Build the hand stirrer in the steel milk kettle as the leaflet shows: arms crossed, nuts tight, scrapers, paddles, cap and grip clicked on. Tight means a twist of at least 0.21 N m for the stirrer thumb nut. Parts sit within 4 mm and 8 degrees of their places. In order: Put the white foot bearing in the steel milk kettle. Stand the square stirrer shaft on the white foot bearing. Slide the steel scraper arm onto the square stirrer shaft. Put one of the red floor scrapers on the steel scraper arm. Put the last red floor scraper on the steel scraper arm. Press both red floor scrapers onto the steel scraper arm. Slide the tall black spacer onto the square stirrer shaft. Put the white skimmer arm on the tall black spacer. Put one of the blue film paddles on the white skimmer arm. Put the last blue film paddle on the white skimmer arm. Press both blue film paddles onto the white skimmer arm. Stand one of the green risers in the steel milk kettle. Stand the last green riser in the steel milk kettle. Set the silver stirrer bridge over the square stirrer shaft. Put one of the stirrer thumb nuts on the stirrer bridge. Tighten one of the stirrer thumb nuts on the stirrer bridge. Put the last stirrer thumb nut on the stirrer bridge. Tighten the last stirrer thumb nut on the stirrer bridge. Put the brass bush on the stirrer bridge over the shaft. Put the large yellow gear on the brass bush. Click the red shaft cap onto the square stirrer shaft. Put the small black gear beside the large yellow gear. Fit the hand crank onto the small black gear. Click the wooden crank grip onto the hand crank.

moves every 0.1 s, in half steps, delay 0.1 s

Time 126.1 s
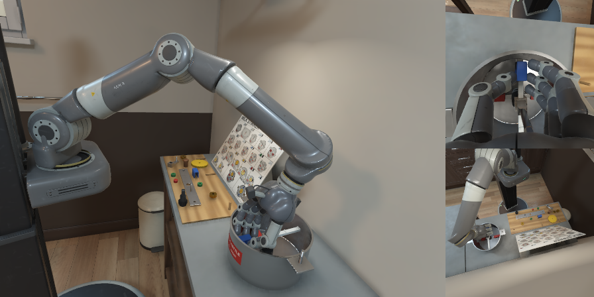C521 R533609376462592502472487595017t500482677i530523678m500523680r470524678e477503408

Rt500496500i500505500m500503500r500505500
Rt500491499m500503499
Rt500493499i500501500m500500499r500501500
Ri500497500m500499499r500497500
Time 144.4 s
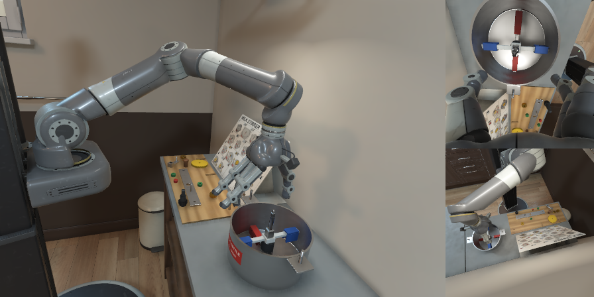C521 R538586393501600500407501463130t500422676i530625657m500575678r470625657e466505456

R422518592499478502500t500506500m500488500e419482575
R421518594499468502500t500507500m500487500
R421518594499460502500t500507500m500488500
R421518594499458502500t500508500m500488500
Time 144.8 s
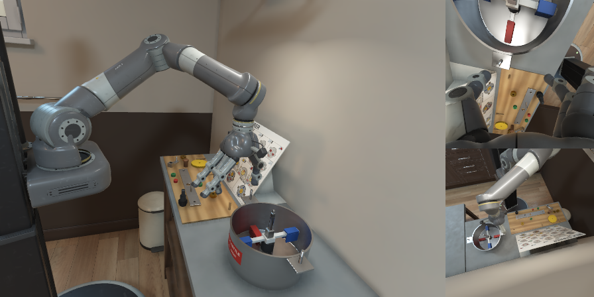C521 R519590416501600500418501442105t500430676i530625657m500558678r470625657e442498475

R421518594499460502500t500509500m500488500
R421518594499460502500t500509500m500488500
R422518592501458503500t500510500m500488500
R422520592501458504500t500510500m500488500
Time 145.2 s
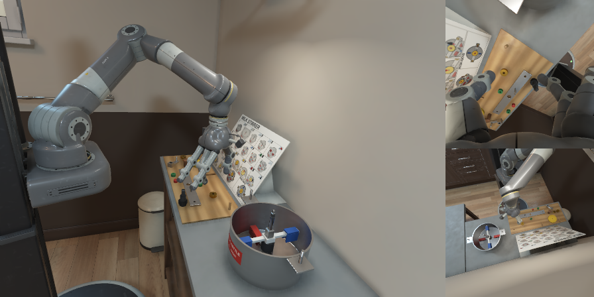C521 R501594437501600500441501420081t500439676i530625657m500544678r470625657e419493483

R422518592499460502500t500510500m500488500
R421518594499460502500t500509500m500488500e400494511
R421518594501458503500t500511500m500488500
R422520592501460503500t500511500m500495500
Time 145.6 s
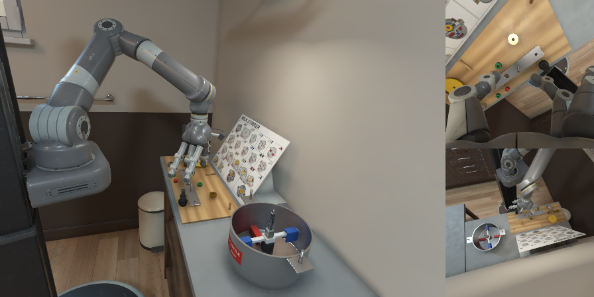C521 R484598458501600500469500405056t500450676i530625657m500529678r470625657e397491485

R422522590499462502500t500512500m500495500
R422528590500468500500t500512499m500497500
R425532589502476501500t500513499
R434540580502486501500t500513500
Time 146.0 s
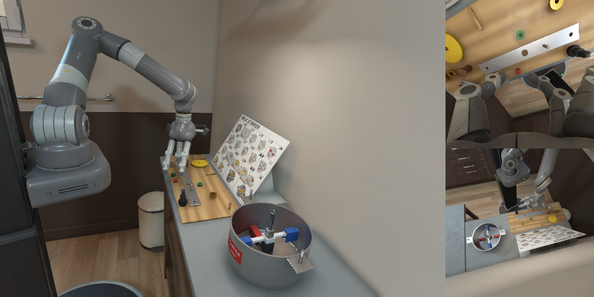C521 R467604479501600499493499400037t500464676i530625657m500525678r470625657e378492485

R445546564t500501500m500496499
R466548539t500503499i500497503m500492498r500497503
R487544515t500501500i500500499m500499500r500500499
R499526502t500505499i500499500m500498499r500499500
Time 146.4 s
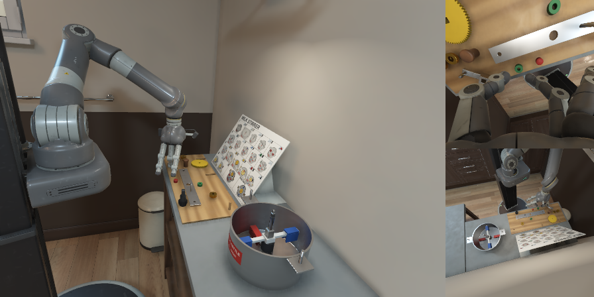C521 R459614488501600499495499400027t500469675i530623659m500519677r470623659e371499488

R500508500t500502500i500502498m500505501r500502498
Rm500501500
Rt500502499i500498502m500496499r500498502
R501502498t500505498i500493506m500490497r500493506
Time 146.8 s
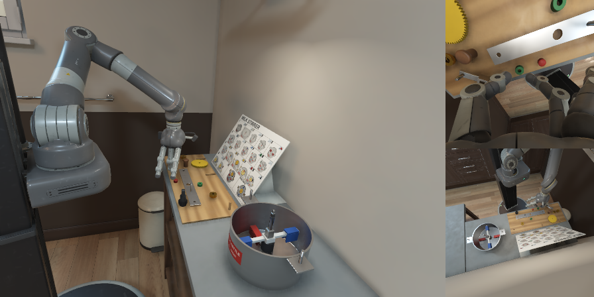C521 R459615488500600500495500400026t500472675i530624657m500521677r470624657e372499489

R500516500t500506498i500493506r500493506
R500532500t500499501i500503498m500505502r500503498
R502536501t500499502m500510503
R500530500
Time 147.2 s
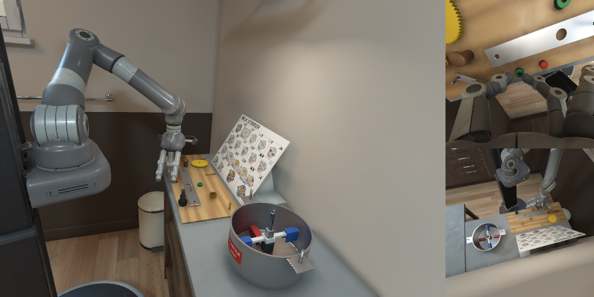C521 R459621488500600500495500400022t500474675i530624658m500520677r470623659e374502491

R498516499
R500504500500500500500
hold
hold
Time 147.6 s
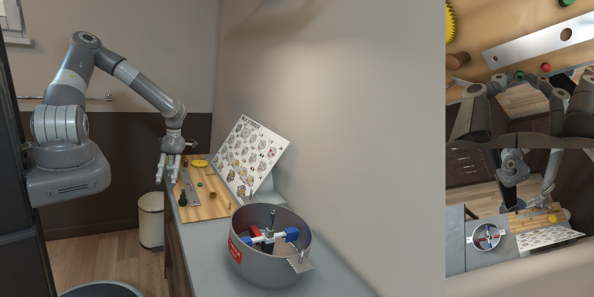C521 R459623488500600500495500400026t500474676i530624658m500524678r470624657e374503492

Rt500504500m500496500
hold
Rt500504500m500496500
Rt500505500m500496500
Rm500496500
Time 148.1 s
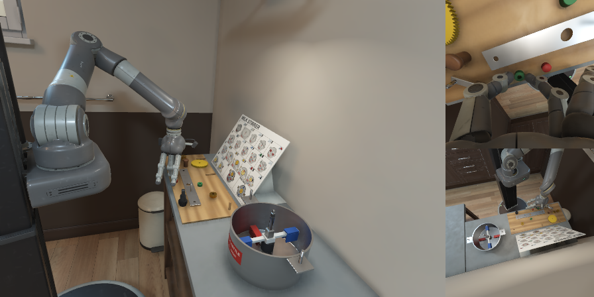C521 R459623489500600501495501400021t500476676i530624658m500520678r470624657e374503492

Rt500501500m500499500
Rt500503499i500500499m500495498r500499501
Rt500506498i500496503m500491497r500496504
Rt500508497i500493506m500489496r500492507
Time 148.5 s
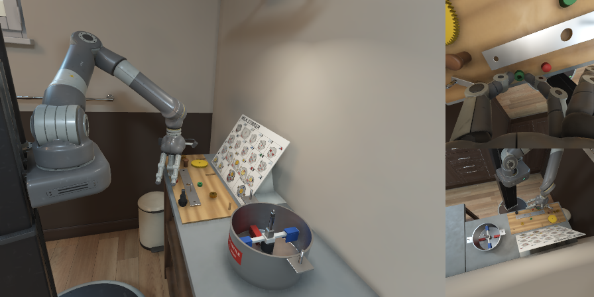C521 R459623489500600501495501400018t500477676i530622660m500519678r470624658e374503492

Ri500493506r500492507
Ri500494504m500490496r500492506
Ri500495504r500492506
Ri500495503r500493505
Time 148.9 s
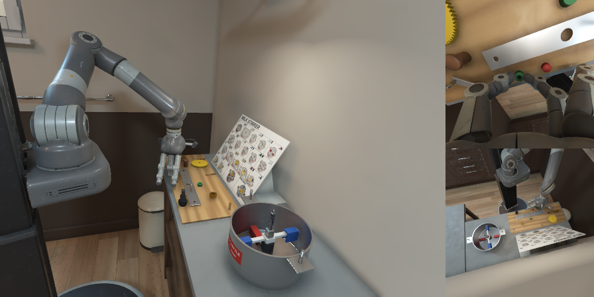C521 R459623489500600501495501400016t500478675i530611668m500518677r470614666e374503492

Rt500508498i500494504r500493505
hold
R499490496i500495503r500498501
R499468496e491488489
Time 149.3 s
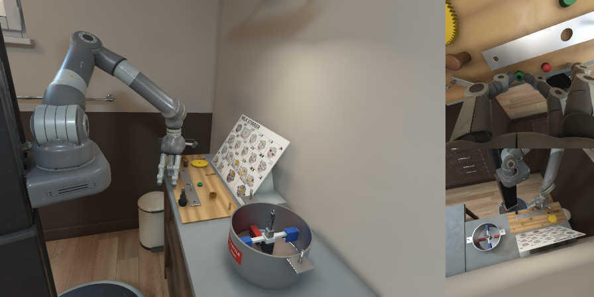C521 R459623488500600500495500400016t500478676i530606672m500518677r470607671e374503491

R511448487e497474482
R526440464i500498501r500498501e518462476
R545444439r500496502e541458478
R560452419e563460481
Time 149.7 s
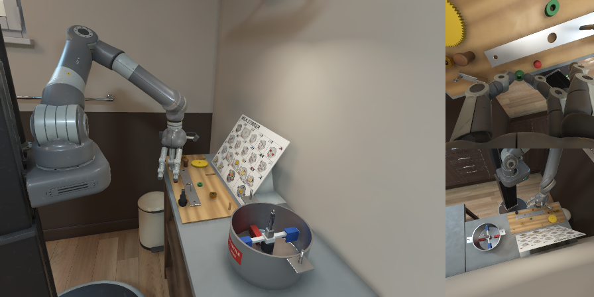C521 R463611483501600500495500400016t500478676i530602673m500518677r470606671e377495487

R568460408i500498501r500496502e577462483
R571466405500500500500r500496502e586468482
R571472403502500501500e589472478
R572476401i500498500r500496502
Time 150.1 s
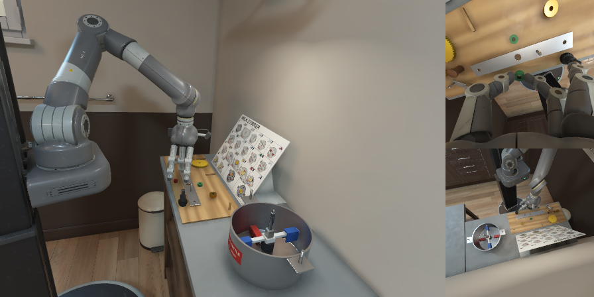C521 R478603462500600501495501400016t500478676i530601674m500518677r470600674e396487482

R574478402
R571478403500500500500i500498501r500497501
R571478403501500498500i500496502
R572478401501500498500
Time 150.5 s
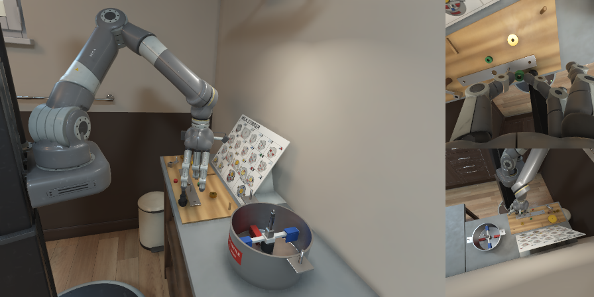C521 R494598441499600502496502400016t500478676i530598675m500518677r470597676e416483474

R571478403r500498501
R573478404501500498500
R573478404
R572476401501500498500e583512451
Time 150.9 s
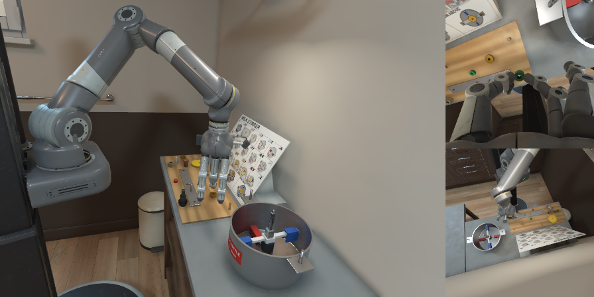C521 R509593419500600503496503400016t500478676i530595676m500518677r470595677e436483463

R572478401503500499500e582518447
R571478403
R572478401
R572478401501500498500
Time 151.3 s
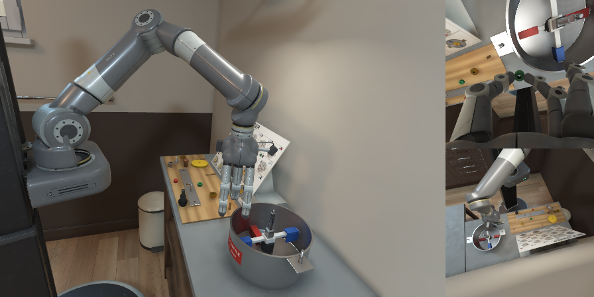C521 R525588397499600505496505400016t500478676i530595676m500518677r470594677e454487449

R571478403
R571478403
R571480403501500498500
R571480403e563548411
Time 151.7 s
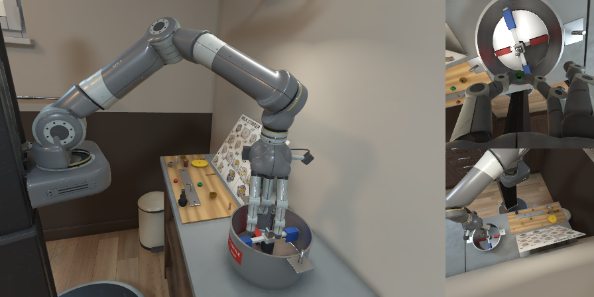C521 R541583375499600505496505400016t500478676i530595676m500518677r470594677e469495431

R570484407e557554409
R564488414501500496500e545554407
R549498434
R530514459
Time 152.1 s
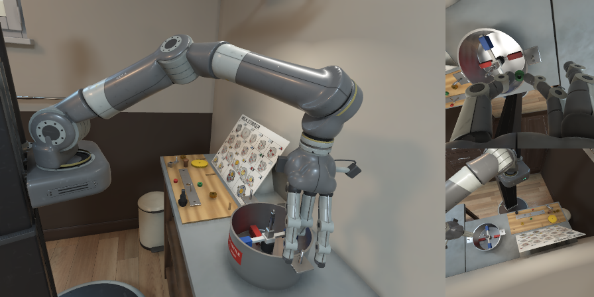C521 R555580355499600506496506400016t500478676i530595676m500518677r470594677e479507411

R517520487
R507510498
hold
hold
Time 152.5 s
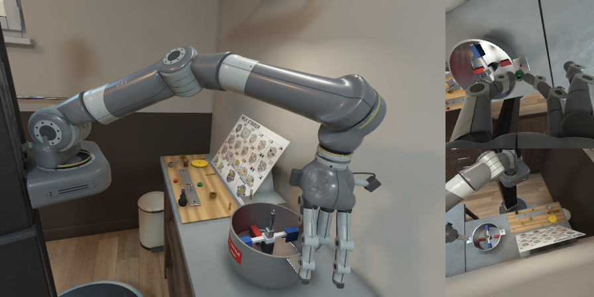C521 R558583351500600506496506400016t500478676i530595676m500518677r470594677e480510408

hold
hold
R497514501501500498500
R497526501501500496500
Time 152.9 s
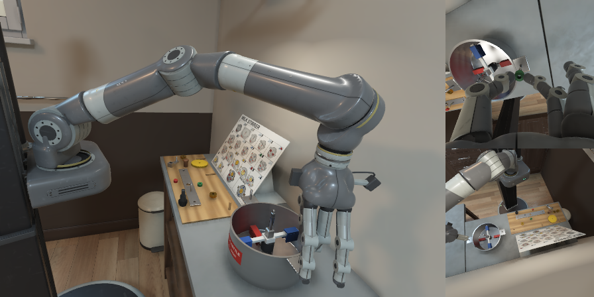C521 R558583351501600506496506400016t500478676i530595676m500518677r470594677e480510409

R498528499501502496500
R498524499
R499522502
R501518503
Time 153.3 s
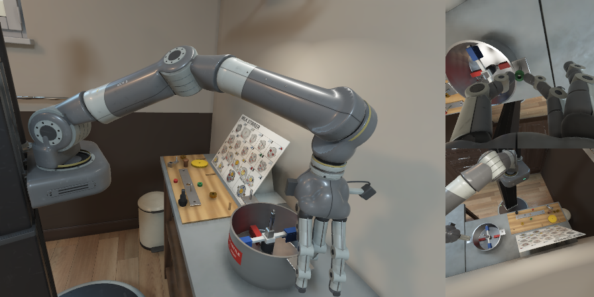C521 R557589351503600507496507400016t500478676i530595676m500518677r470594677e481510410

R500510500
R500502500
hold
hold
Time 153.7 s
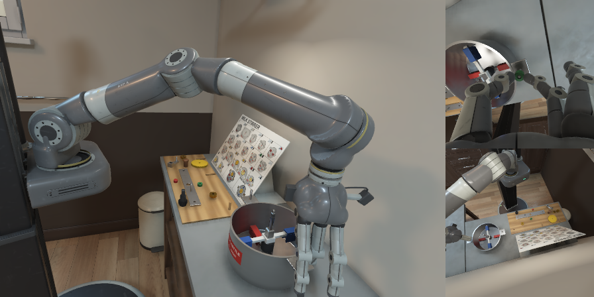C521 R558591351503600507496507400016t500478676i530595676m500518677r470594677e481511410

R500514500
R500528500
R500530500
R500520500
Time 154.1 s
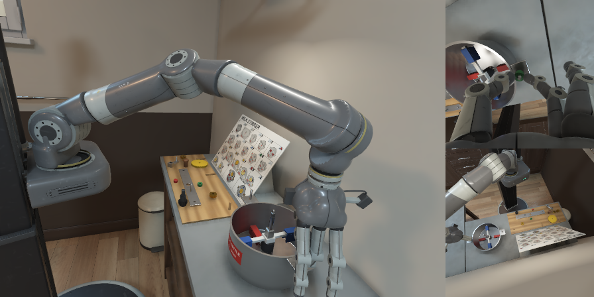C521 R558595351503600507496507400016t500478676i530595676m500518677r470594677e482512410

R498510499
hold
hold
hold
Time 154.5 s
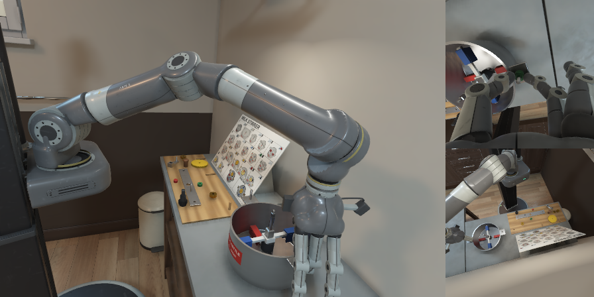C521 R558597351503600507496507400016t500478676i530595676m500518677r470594677e482513410

Rt500504499m500495499
Rt500501500m500499500
Rt500498500m500501500
Rt500497500m500503500
Rt500496500m500504500
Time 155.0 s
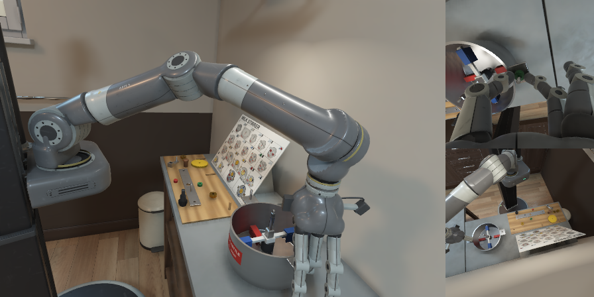C521 R558597351503600507496507400020t500476676i530595676m500520678r470594677e482513410

hold
Rm500503500
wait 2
Rm500502500
R500488500
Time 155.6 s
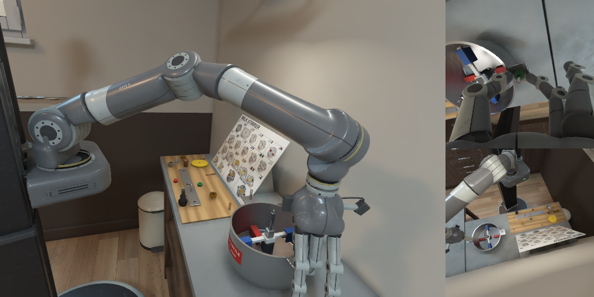C521 R558597351503600507496507400026t500473676i530595676m500523678r470594677e482513410

R500466500
R493450508i500512494r500513493
R481448521i500519490r500519490
R462462546500496500500i500519489r500523486e472452554
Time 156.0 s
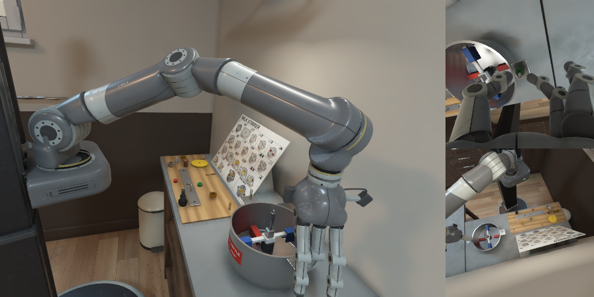C521 R556589352503600507496507400028t500473676i530601674m500525678r470601674e479507412

R437486570499494502500i500513491e459444581
R423504587497490501500r500507494e447440592
R417512593497484501500i500505496r500505495e438442587
R417514595497480503500i500505496r500505496
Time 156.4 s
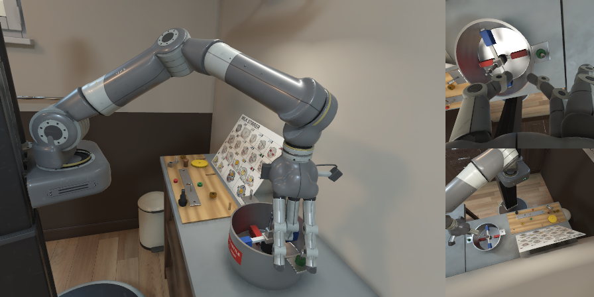C521 R543587368503600506502506400028t500473676i530618663m500525678r470618663e468494431

R417518595497478503500i500505495r500507494
R420518598499478504500i500505495r500507494
R424518599499478504500i500505496
R427520602497478503500i500505496e425468556
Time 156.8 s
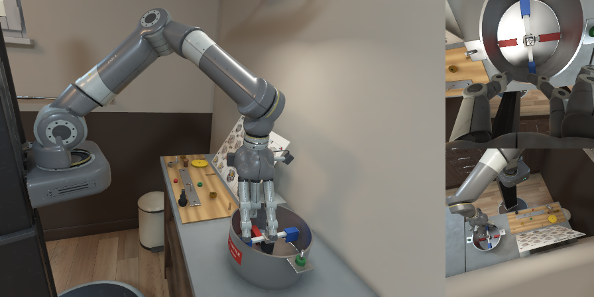C521 R525590389502600505518504402028t500473676i530620661m500525678r470623659e451483445

R432520606497478503500i500505496e424474553
R437518610497478503500e424478545
R443518610497478501500e428482540
R448520614497478501500
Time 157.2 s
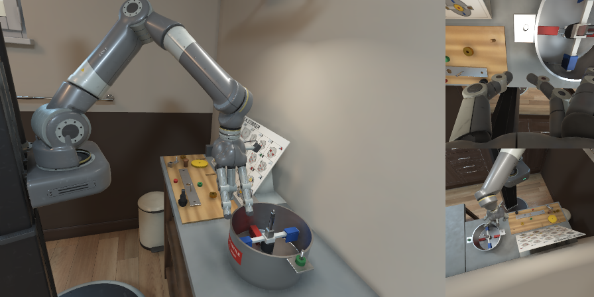C521 R511595413501600503534502406028t500473676i530625657m500525678r470625657e433477456

R452520617497478501500
R455518618499480502500
R460518617499480502500
R462524616497480501500
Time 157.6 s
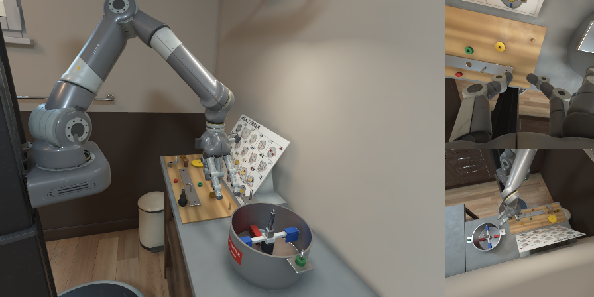C521 R501599439500600501548501412028t500473676i530625657m500525678r470625657e420476463

R464528617498484499500e457518543
R466534611500492500500e464524545
R469544595502496501500e478530543
R477550570
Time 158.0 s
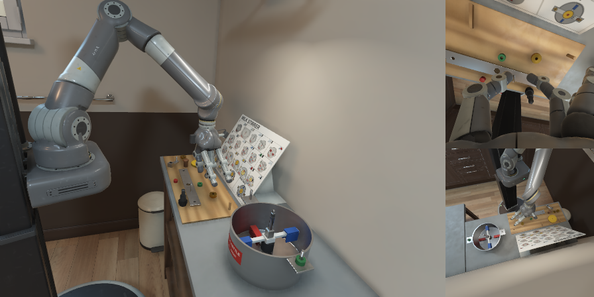C521 R493606464500600499557499418028t500473676i530625656m500525678r470625657e412482474

R490548537
R496536511
R500518500
hold
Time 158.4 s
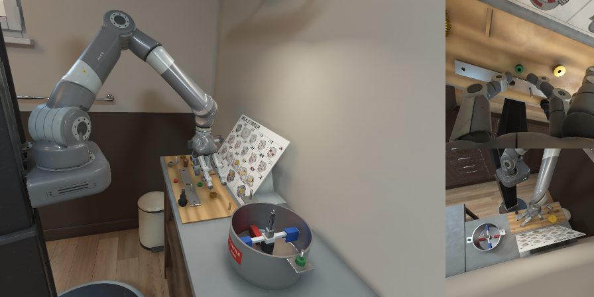C521 R491615471500600499557500418028t500473676i530625657m500525678r470625657e413486478

hold
hold
R500518500m500499500
R500534500
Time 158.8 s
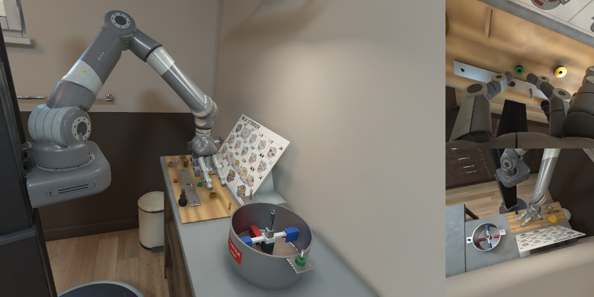C521 R491615472500600500557500418028t500473676i530625656m500525678r470625657e414486478

R502536501
R500530500
R501516498
hold
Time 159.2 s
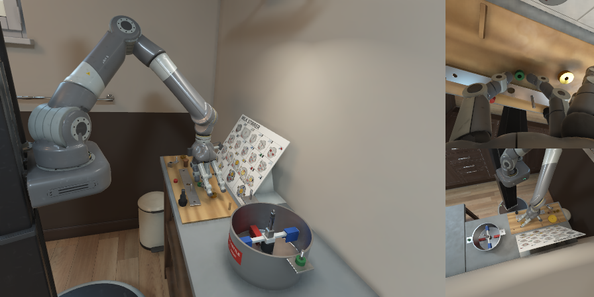C521 R491622472500600500557500418027t500473676i530625656m500524678r470625657e416489480

hold
Rt500505500m500497501
Rt500506500m500491501
Rm500495500
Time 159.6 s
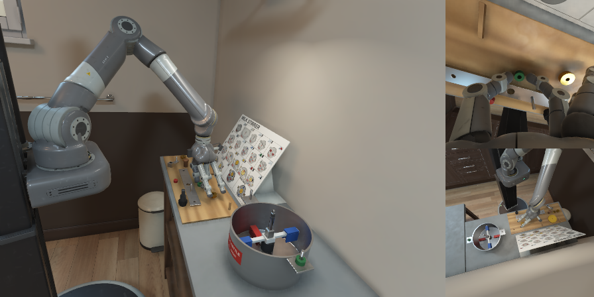C521 R491623472500600500557500418022t500476676i530625656m500521679r470625657e417489480

Rt500506500m500494500
Rt500503499i500499501m500496498
Rt500505498i500495504m500491497r500498502
R498504499t500507497i500493506m500486495r500493506
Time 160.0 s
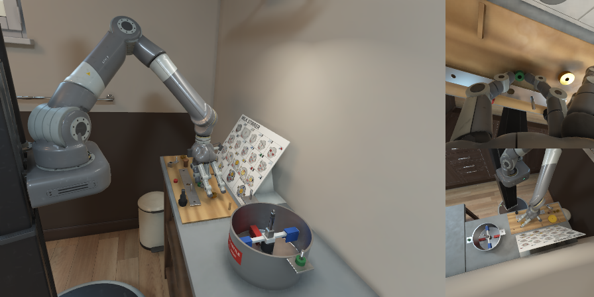C521 R491623472500600500557500418017t500478676i530624658m500519678r470624657e417489480

Rt500508497i500493506m500487495r500490508
Ri500492506m500487495r500491507
Ri500492506r500492506
Ri500492506r500492505
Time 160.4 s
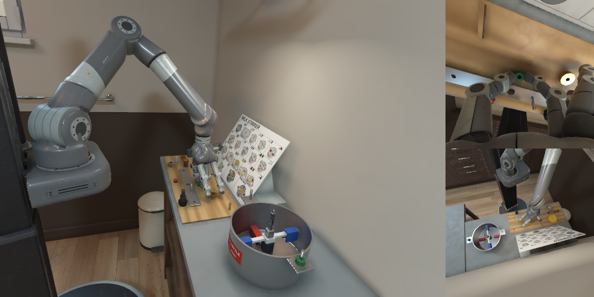C521 R491623472500600500557500418016t500478676i530614665m500518678r470614666e417489480

Ri500492505r500492505
Ri500492505r500492505
R501498498i500492505r500492505
R501480498i500492504r500493504
